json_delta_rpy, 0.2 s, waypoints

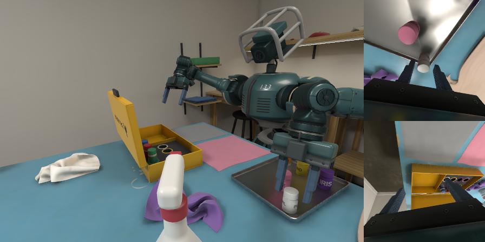R 466 -185 167, 46 21 -86, -43 90 0, 100. L 435 439 55, 26 8 -96, -27 96 0, 46. Base. Camera 792 669 338, -38 -88 -29, -91 41 -6

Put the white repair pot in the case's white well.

{"left": {"position": {"x": -0.1, "y": -0.1, "z": -5.0}, "rotation": {"roll": 0.0, "pitch": 0.0, "yaw": 0.1}}}
